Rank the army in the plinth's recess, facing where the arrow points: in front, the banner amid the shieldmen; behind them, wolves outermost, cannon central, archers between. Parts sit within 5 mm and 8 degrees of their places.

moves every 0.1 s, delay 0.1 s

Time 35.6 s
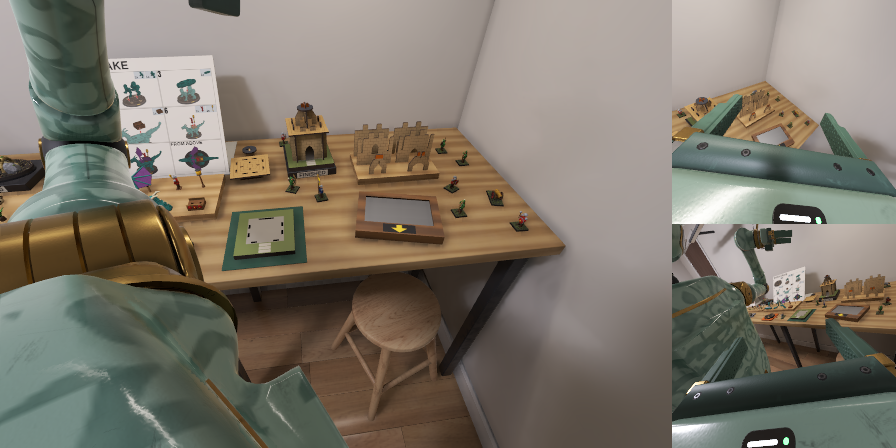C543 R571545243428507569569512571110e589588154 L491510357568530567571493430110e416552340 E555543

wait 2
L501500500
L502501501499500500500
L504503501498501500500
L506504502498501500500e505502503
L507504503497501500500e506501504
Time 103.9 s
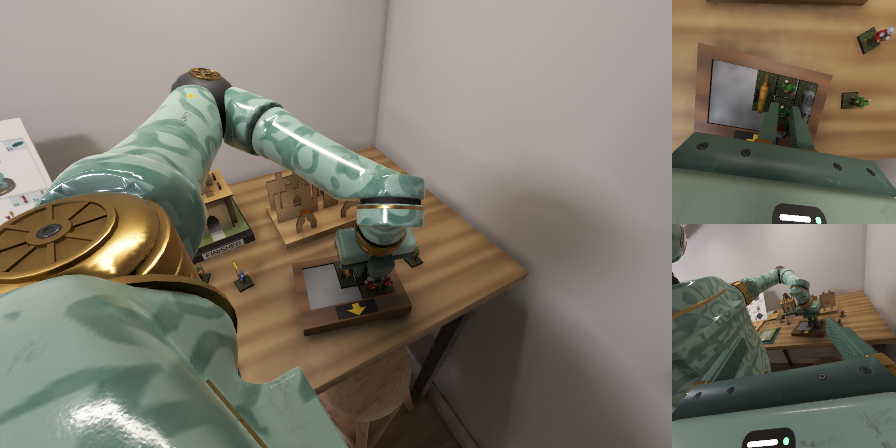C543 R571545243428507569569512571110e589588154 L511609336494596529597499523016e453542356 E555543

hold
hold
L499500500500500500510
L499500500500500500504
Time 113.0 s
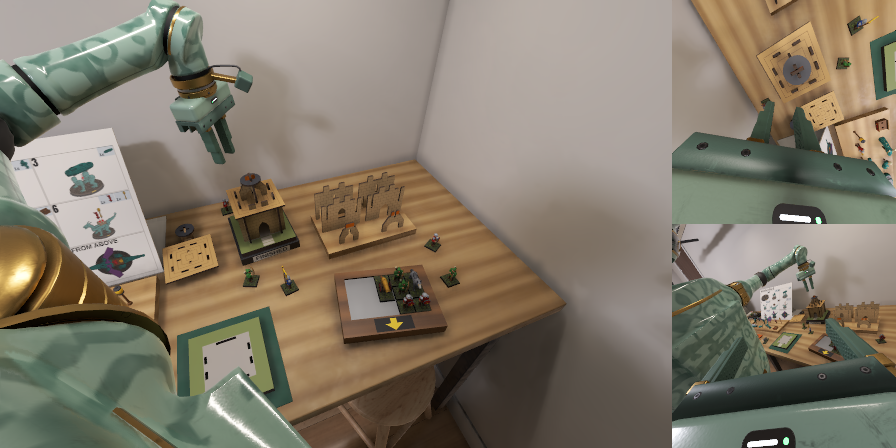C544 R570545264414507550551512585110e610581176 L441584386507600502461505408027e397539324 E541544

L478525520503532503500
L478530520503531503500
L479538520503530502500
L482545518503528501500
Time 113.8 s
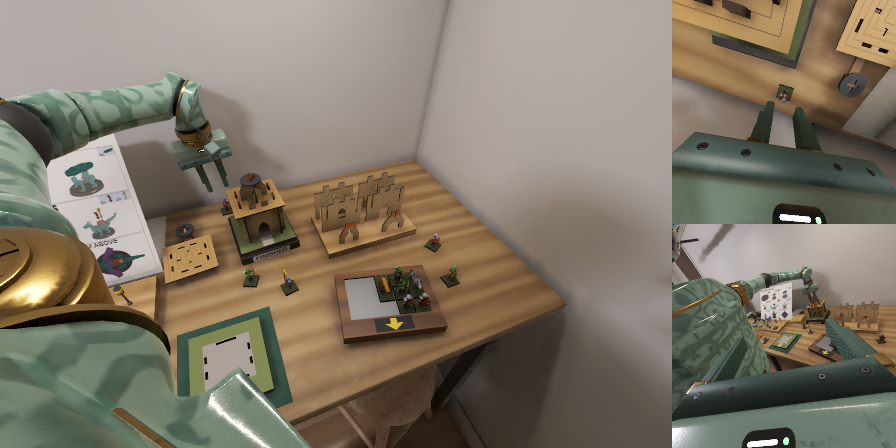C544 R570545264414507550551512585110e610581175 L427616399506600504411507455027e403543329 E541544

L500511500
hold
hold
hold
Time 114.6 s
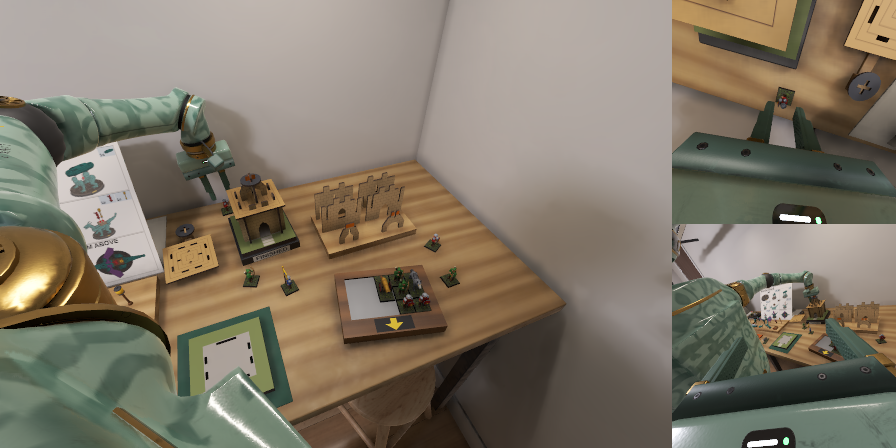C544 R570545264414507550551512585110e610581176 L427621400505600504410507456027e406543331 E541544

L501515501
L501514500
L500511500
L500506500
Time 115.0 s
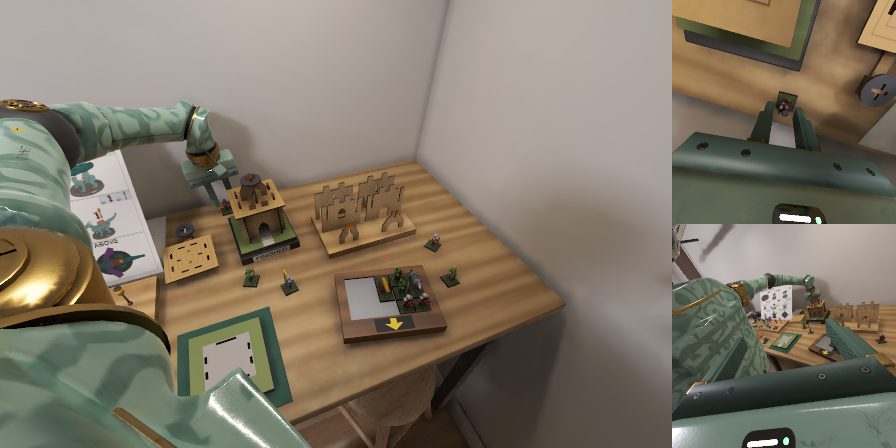C544 R570545264414507550551512585110e610581176 L427627401505600504410507456027e408545333 E541544

L500503500
hold
hold
L500499499500500500482
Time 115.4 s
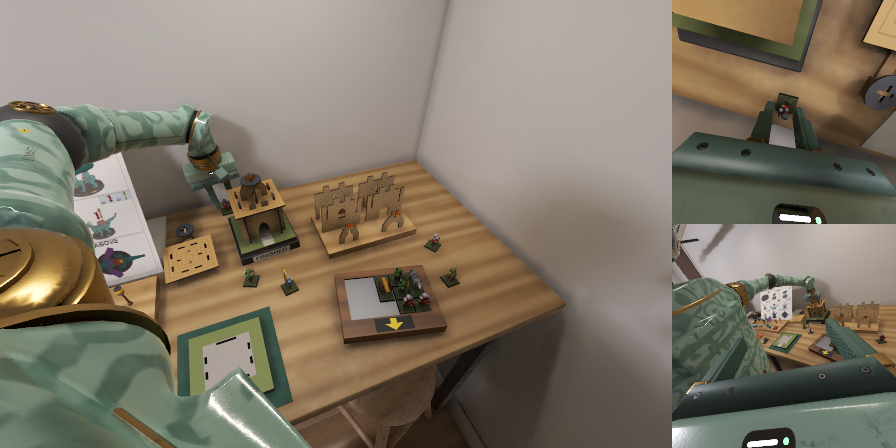C544 R570545264414507550551512585110e610581176 L427628401505600504410507456027e408546333 E541544

hold
hold
hold
hold
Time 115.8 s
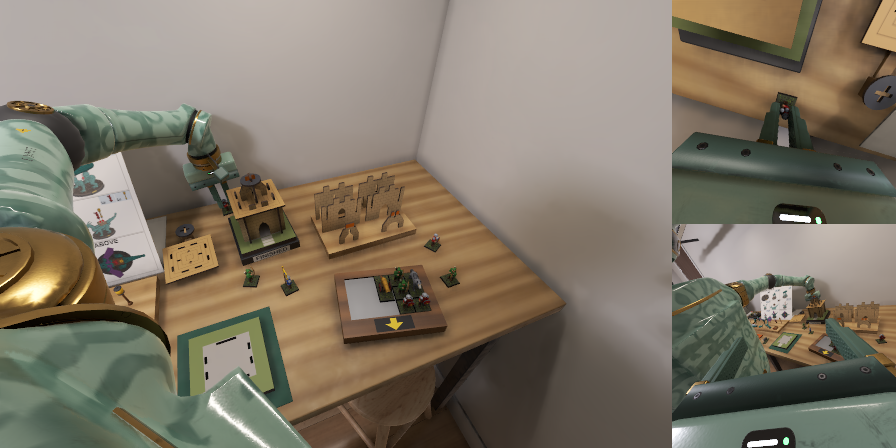C544 R570545264414507550551512585110e610581176 L427628400505600504410507456014e408546333 E541544

hold
L500489500500500499508
L499476500
L499462499500500500500
L500452499
L500444499
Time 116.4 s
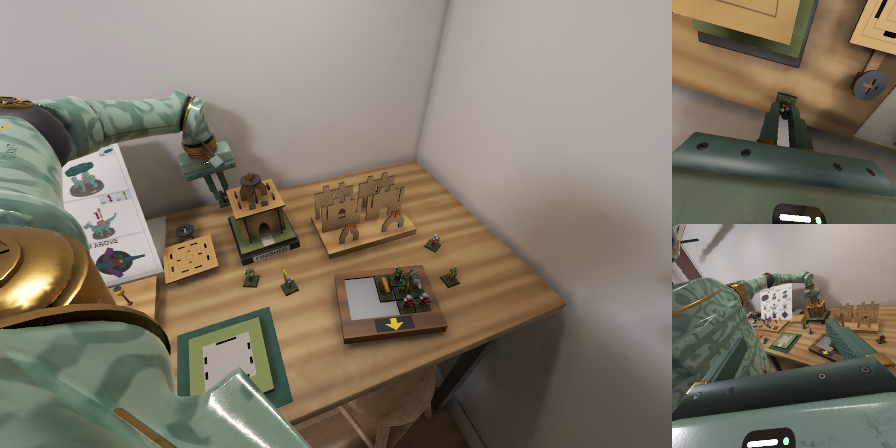C544 R570545264414507550551512585110e610581176 L427615400506600505410507456014e404542330 E541544

L501441498
L506442493
L514447487
L523454478
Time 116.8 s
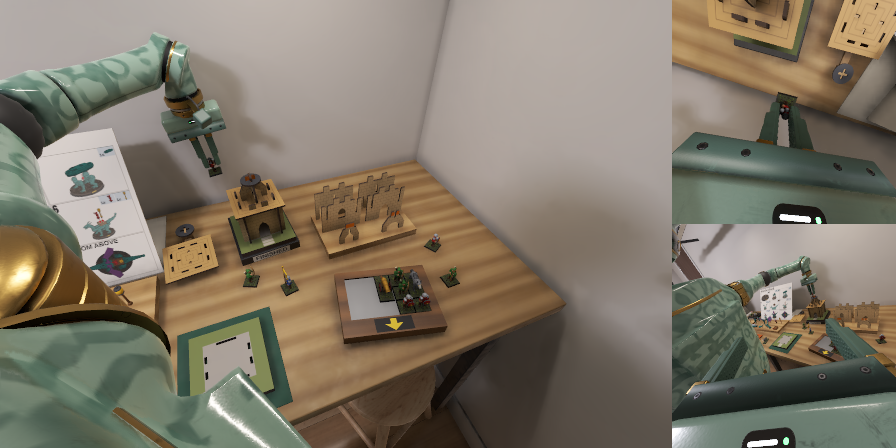C544 R570545264414507550551512585110e610581176 L429591399506600505410508457014e401539327 E541544

L531461471499497500500
L536469466499488500500
L539475463499477500500
L536482466499470499500
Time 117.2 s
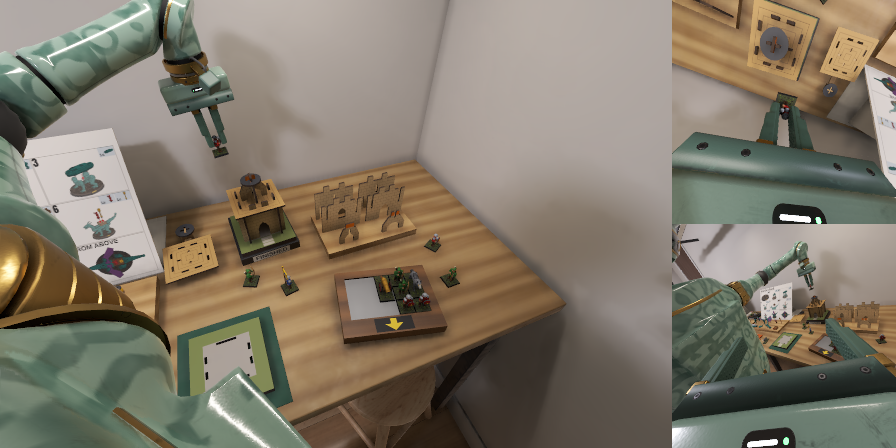C544 R570545264414507550551513585110e610581176 L443575386505600506416507446014e399538326 E541544

L530488471499467499500
L527492475498466500500
L525494477498466500500
L524495478499465500500
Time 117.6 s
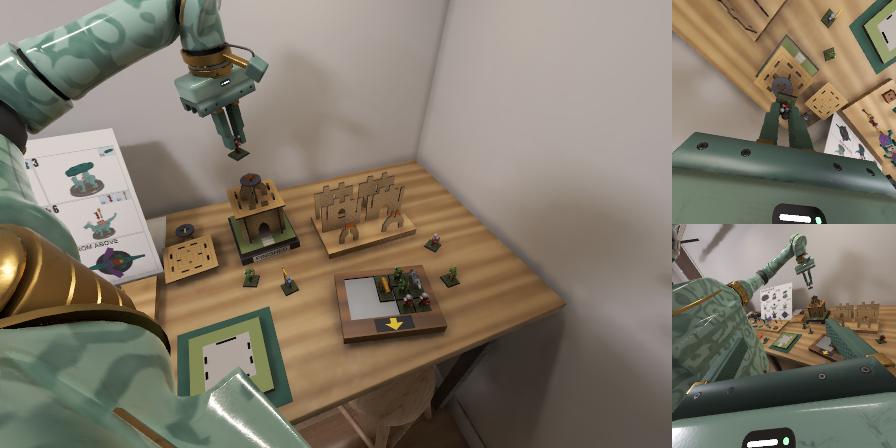C544 R570545264414507550551512585110e610581176 L456570374501600506452506412014e401537328 E541544

L522496479499466499500
Re500500500 L521497480499466499500e508494506
L519498481499465500500
L519497481499465500500
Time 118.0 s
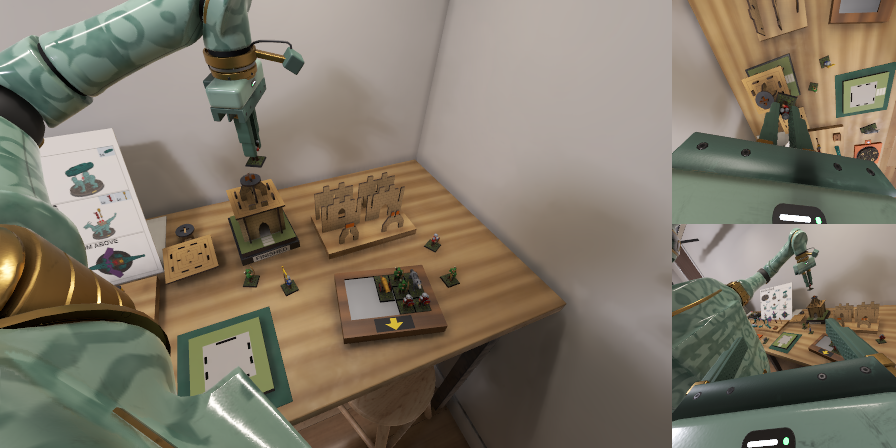C544 R570545264414507550551512585110e610581176 L465569365498600505502505400014e405535331 E541544

L518499482499466499500
L518499483499466499500
L518500483499466499500
L518500483499466499500
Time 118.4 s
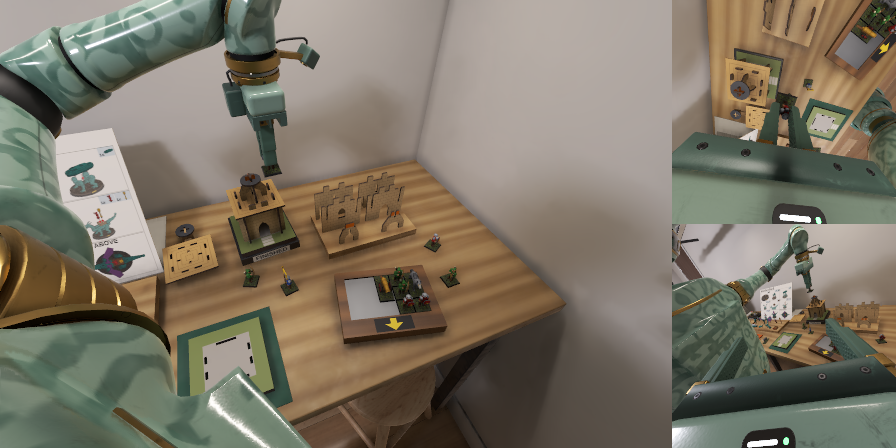C544 R570545264414507550551512585110e610581176 L473568357496600503551504414014e410534334 E541544

L517500483499465499500
L516501483499465499500
L516501484500466499500
L517502485500466499500
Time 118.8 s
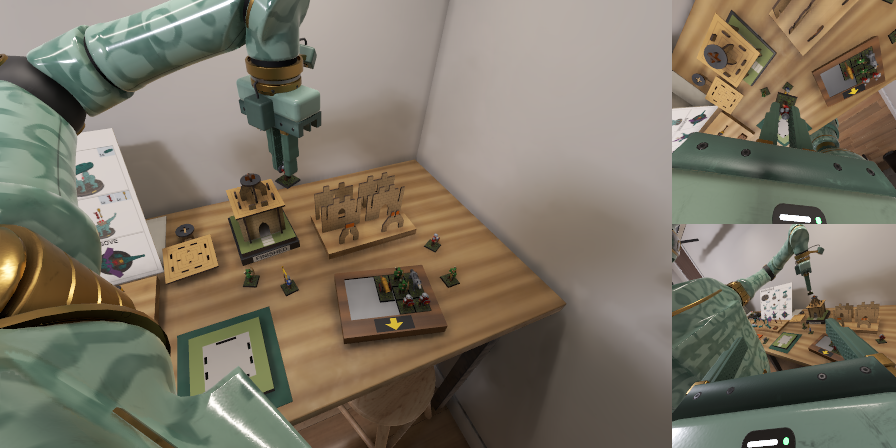C544 R570545264414507550551512585110e610581176 L480569350497600500587503451014e415535337 E541544

L517502484499465499500
L516503485499466499500
L515503485500466499500
L515503485500466499500
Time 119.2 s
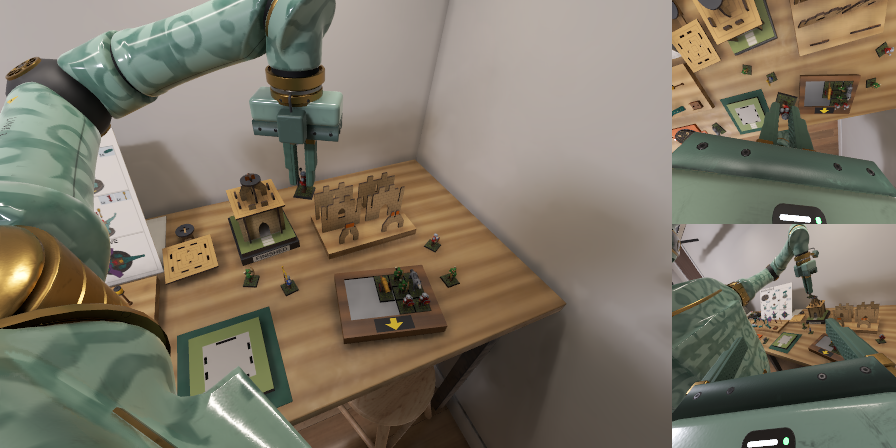C544 R570545264414507550551513585110e610581176 L488570344498600499600502500014e421537340 E541544

L515504485499466499500
L515505485499465499500
L515505485500465499500
L515506485500466499500
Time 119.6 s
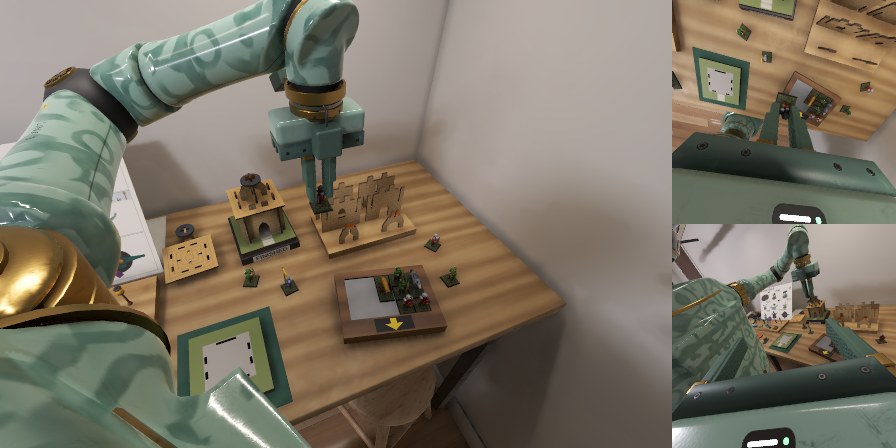C544 R570545264414507550551513585110e610581176 L494572337500600498587501550014e427541343 E541544

L515507486500466499500
L515508486500465499500e516509504
L514509486500465500500
L514510486500466500500e515508504
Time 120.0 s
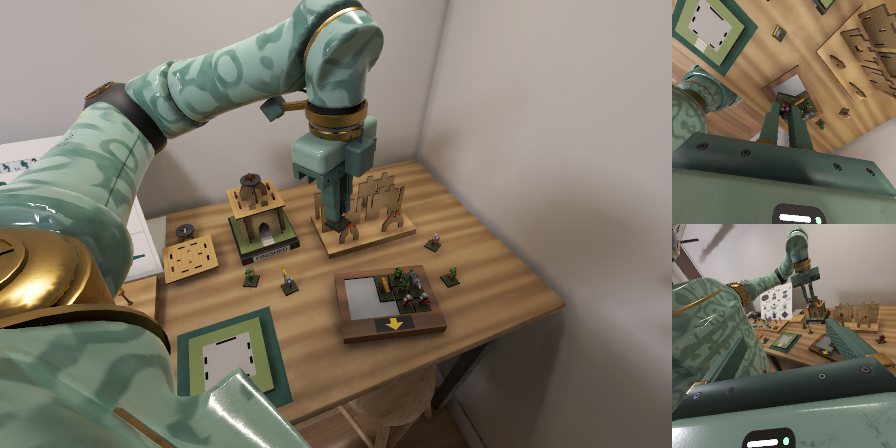C544 R570545264414507550551512585110e610581176 L501576331501600499550500587014e434545345 E541544

L514512486500466499500
L514515487500467499500
L513521488500469499500
L509533491500476500500
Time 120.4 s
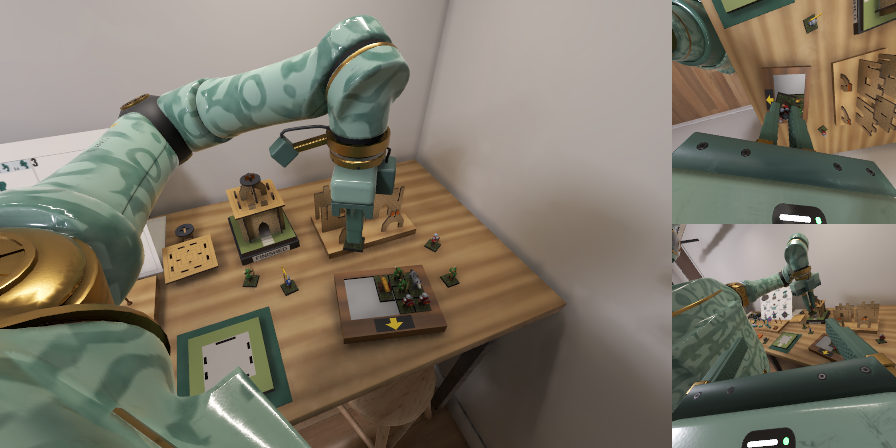C544 R570545264414507550551513585110e610581176 L507582325502600500502500600014e442552345 E541544

L506543494500485500500
L503547497500493500500
L500544499
L499534500
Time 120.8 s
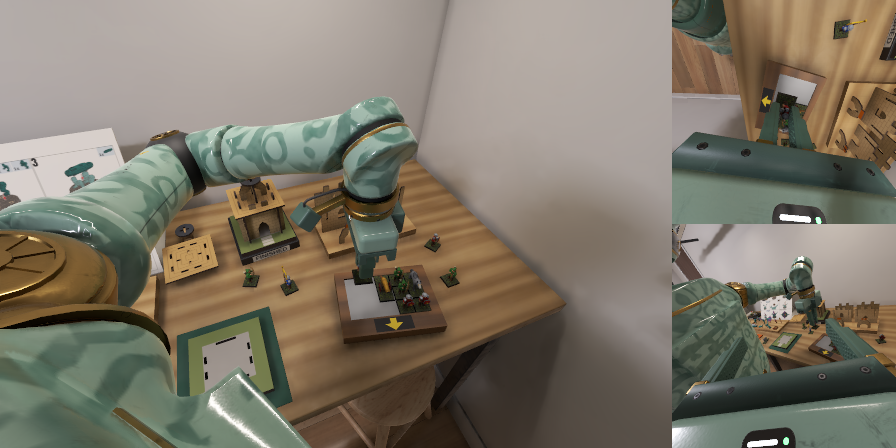C544 R570545264414507550551513585110e610580176 L510600323501600500483500598014e441564342 E541544

L499523500
L500512500
hold
hold
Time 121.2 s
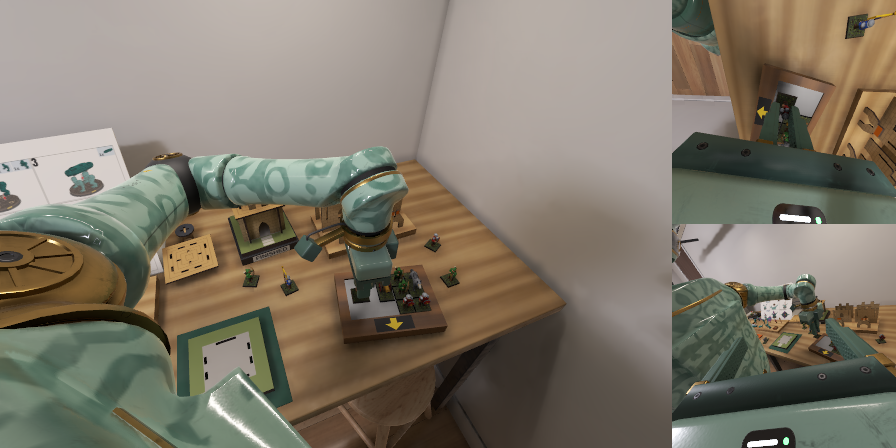C544 R570545264414507550551512585110e610581176 L510609323502600500483500598014e440567341 E541544

hold
L499499500
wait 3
L500508500500500500504
L500517500
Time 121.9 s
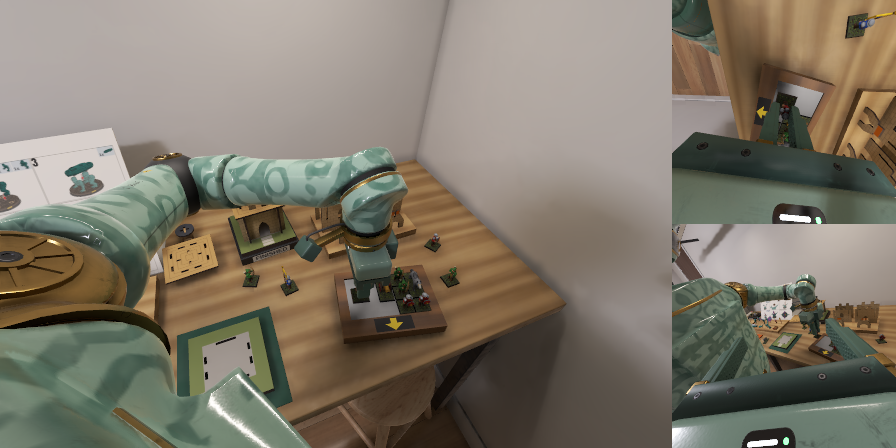C544 R570545264414507550551512585110e610581176 L510610323502600500483500598014e439568341 E541544

L499519500
L499518500
L500516500501500500500
L500514500
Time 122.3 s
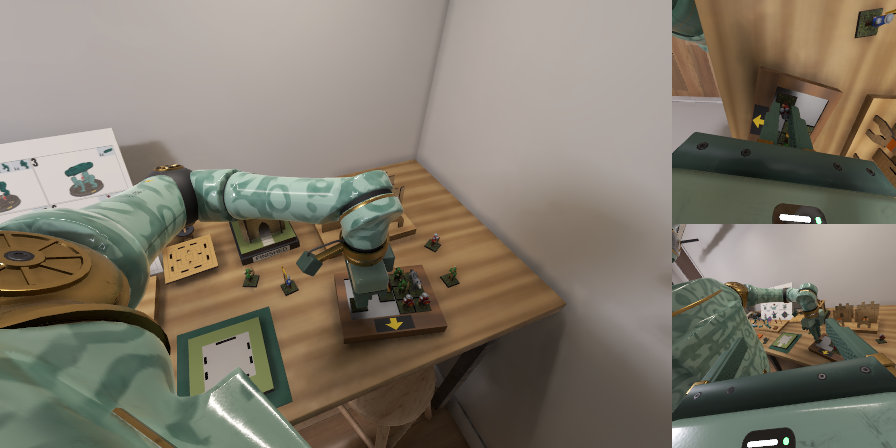C544 R570545264414507550551512585110e610581176 L510618323502600500483500598014e438572339 E541544

L500510500
L500507499
L500504500
L499502500
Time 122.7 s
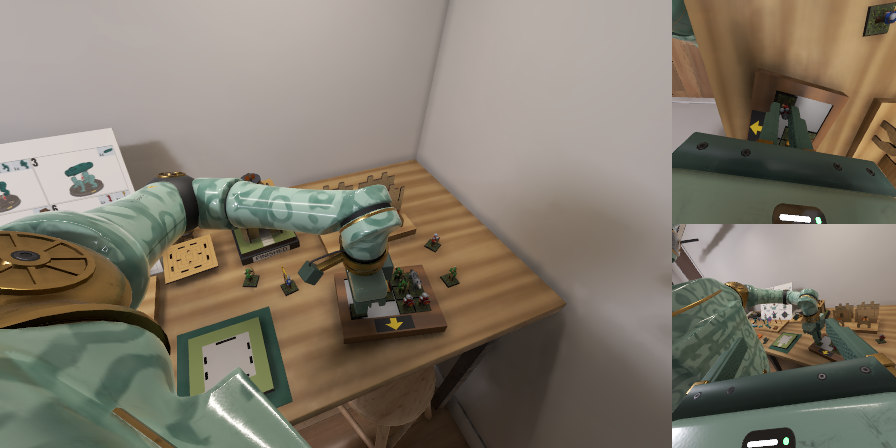C544 R570545264414507550551512585110e610581176 L510622323502600501483499598014e438573338 E541544

L498500498
L497499496
L498500497
L499501499
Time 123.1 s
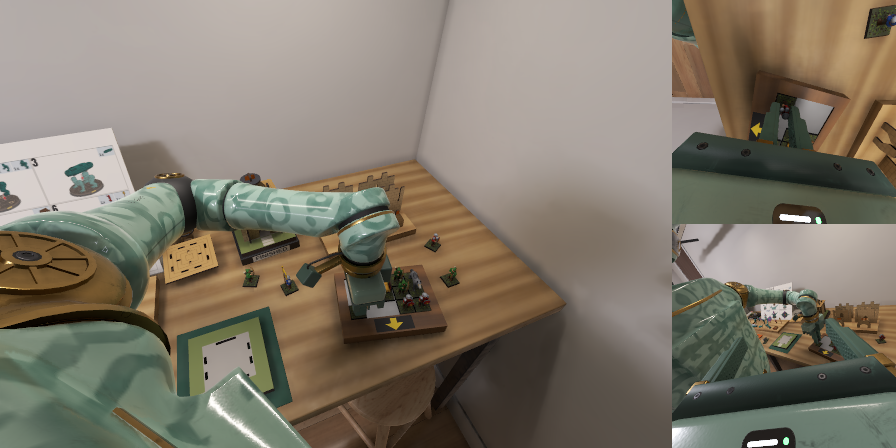C544 R570545264414507550551512585110e610581176 L509622322502600501483499599014e437574338 E541544

L499501499
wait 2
L499500499500500500510
L499499499500500500506
hold
